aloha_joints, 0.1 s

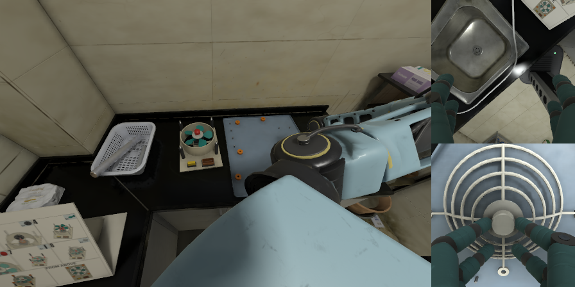R joints 61 132 -115 107 99 -40 -125, 71 -593 51, 0 0 -100, -2 100 0, 25, tips 19 -20 131, 19 21 132, -19 18 131, -19 -19 131. L joints 91 114 -54 136 -62 115 -62, 230 391 369, 0 0 -100, 0 -100 0, 112, tips 19 66 131, 19 -66 131, -19 -66 131, -19 66 131. Torso joints 710. Base. Head -48 51. Camera 101 -57 639, 42 -46 -78, -74 -67 0
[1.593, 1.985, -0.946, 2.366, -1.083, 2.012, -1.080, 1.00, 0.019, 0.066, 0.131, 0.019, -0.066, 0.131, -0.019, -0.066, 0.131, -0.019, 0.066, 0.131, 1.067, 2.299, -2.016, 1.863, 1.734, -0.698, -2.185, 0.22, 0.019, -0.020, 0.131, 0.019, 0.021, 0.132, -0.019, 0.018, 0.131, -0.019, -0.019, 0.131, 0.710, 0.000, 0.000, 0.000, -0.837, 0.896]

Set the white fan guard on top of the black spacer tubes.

[1.593, 1.985, -0.947, 2.366, -1.083, 2.012, -1.081, 1.00, 0.019, 0.066, 0.131, 0.019, -0.066, 0.131, -0.019, -0.066, 0.131, -0.019, 0.066, 0.131, 1.067, 2.299, -2.016, 1.863, 1.734, -0.698, -2.185, 0.07, 0.019, -0.006, 0.125, 0.019, -0.003, 0.121, -0.019, -0.003, 0.121, -0.019, 0.002, 0.121, 0.710, 0.000, 0.000, 0.000, -0.837, 0.896]
